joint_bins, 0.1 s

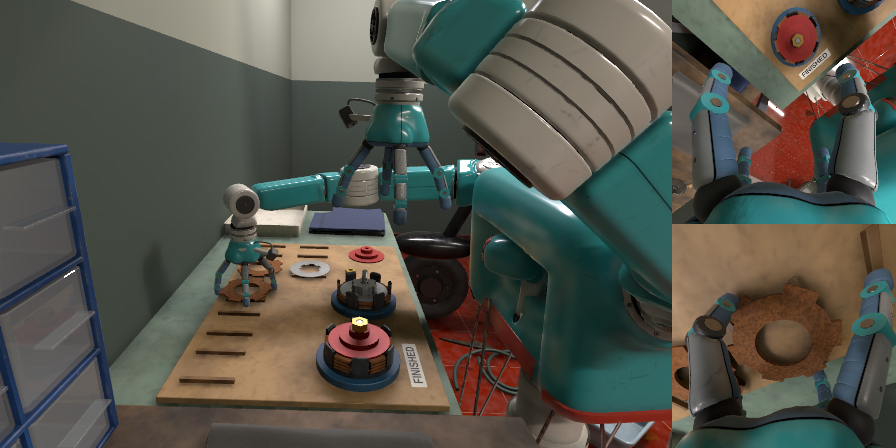R joints 86 32 -72 43 88 -86 15, 636 -225 786, -1 0 -100, 97 23 -1, 115, tips 0 -65 124, 92 0 112, 0 63 124, -92 0 112. L joints 122 52 -67 103 -54 103 -6, 353 103 1092, 0 0 -100, 0 -100 0, 126, tips 0 73 123, 73 0 123, 0 -73 123, -73 0 123. Torso joints 312. Base. Camera 430 621 1223, -1 -95 -31, -100 0 2

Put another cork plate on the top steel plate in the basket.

129 129 128 129 128 127 129 203 128 130 128 127 128 129 128 127 127 129 128 129 128 128 128 128 128 128 128 255 128 128 128 128 128 128 128 128 128 128 128 128 128 128 128 128
